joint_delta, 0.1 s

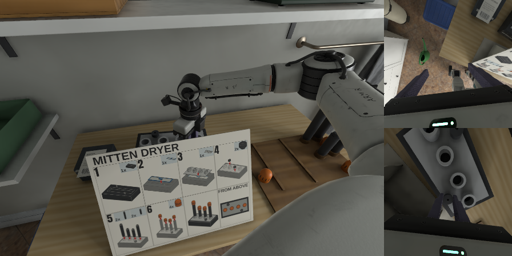R joints 91 47 -103 94 -90 77 21, 489 -256 93, 0 0 -100, 44 -90 0, 30. L joints 115 60 -96 117 108 -98 69, 381 260 275, 0 0 -100, 20 -98 0, 128. Torso joints 394. Base. Head -32 42. Camera 141 -44 570, 63 -39 -67, -53 -85 0

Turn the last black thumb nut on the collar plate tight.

R495501507503496504758471 L500501500500500500500500 B500500500
